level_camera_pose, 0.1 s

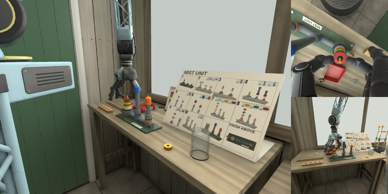R -105 203 845, -2 100 0, -89 -2 46, 33, tips 0 -28 158, 30 95 176, 0 29 160, -30 95 176. Camera 312, 0 23 97, 100 1 0
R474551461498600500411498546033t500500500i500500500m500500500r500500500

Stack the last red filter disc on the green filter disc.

R474551461498600500411498546019t500501499m500497500r500501499
